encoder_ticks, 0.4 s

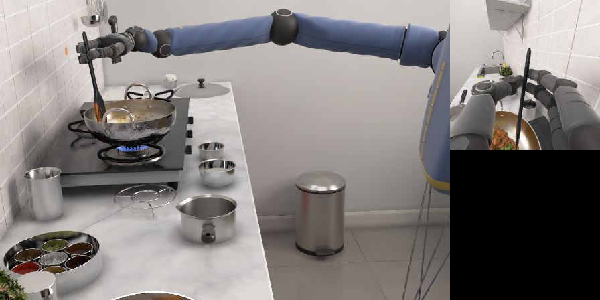R joints 100 5 -108 44 22 41 -151, 1095 300 381, 13 99 -1, 99 -13 -6, 0, tips 0 -13 176, 15 11 177, -15 9 178. Torso joints 530. Base. Camera 362 1850 658, 21 -92 -32, -98 -22 -4
3187,2105,821,2549,2295,2518,326,0,0,-13,176,15,11,177,-15,9,178,530,0,0,2048

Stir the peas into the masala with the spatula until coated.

3187,2133,795,2635,2310,2451,296,0,0,15,161,15,-12,166,-15,-16,164,530,0,0,2048
